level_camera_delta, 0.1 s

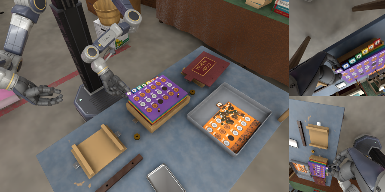R -329 514 415, 96 20 20, -20 98 -4, 19, tips 15 30 124, 24 64 125, 6 64 125, -10 40 66, -22 40 59. L -93 649 537, 77 10 -63, 7 -99 -7, 19, tips 15 -31 124, 24 -65 125, 6 -66 125, -10 -40 60, -22 -40 54. Base. Camera 727, -2 79 62, 100 2 0

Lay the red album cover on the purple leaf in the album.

R500500500500500500501t500500500i500501500m500500499r500500500l500500500 L485497520500500500499t500501500i500502500m500502501r500499504l501501504 B500500500
